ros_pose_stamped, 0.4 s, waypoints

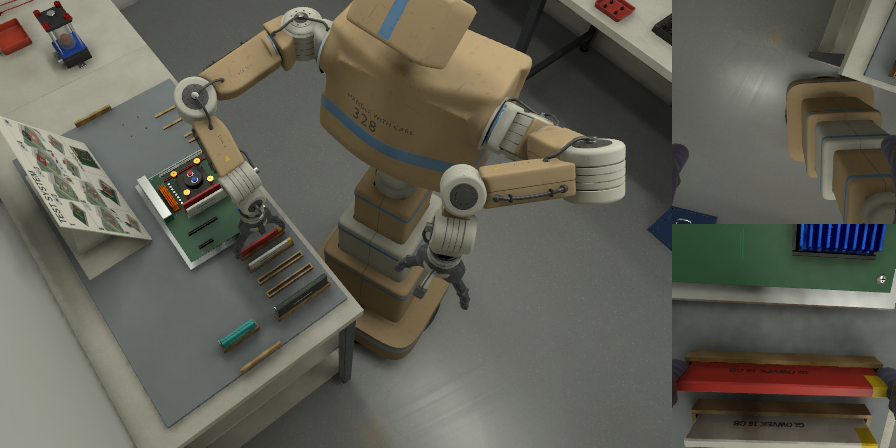R 366 -219 39, -1 0 -100, -94 34 1, 126, tips 0 -72 145, 0 71 146. L 369 255 360, 0 0 -100, 0 -100 0, 126, tips 0 75 146, 0 -74 147. Base. Camera 811 318 1388, -39 -26 -88, -54 84 0
right_pose: {position: {x: 0.3660, y: -0.2186, z: 0.0391}, orientation: {x: 0.573, y: -0.819, z: -0.003, w: 0.002}}
right_gripper: {position: 0.1261}
right_thumb: {thumb_x: 0.0000, thumb_y: -0.0724, thumb_z: 0.1455}
right_index: {index_x: 0.0000, index_y: 0.0706, index_z: 0.1463}
left_pose: {position: {x: 0.3694, y: 0.2551, z: 0.3599}, orientation: {x: -1.000, y: 0.000, z: 0.001, w: 0.000}}
left_gripper: {position: 0.1261}
left_thumb: {thumb_x: 0.0000, thumb_y: 0.0746, thumb_z: 0.1460}
left_index: {index_x: 0.0000, index_y: -0.0740, index_z: 0.1466}
base: {forward: 0.0000, left: 0.0000, turn_left: 0.000}

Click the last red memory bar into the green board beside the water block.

right_pose: {position: {x: 0.3630, y: -0.2324, z: 0.0791}, orientation: {x: 0.570, y: -0.822, z: 0.001, w: -0.004}}
right_gripper: {position: 0.1114}
right_thumb: {thumb_x: 0.0000, thumb_y: -0.0216, thumb_z: 0.1495}
right_index: {index_x: 0.0000, index_y: -0.0078, index_z: 0.1336}
left_pose: {position: {x: 0.3692, y: 0.2546, z: 0.3601}, orientation: {x: -1.000, y: 0.000, z: 0.000, w: 0.000}}
base: {forward: 0.0000, left: -0.0001, turn_left: -0.001}
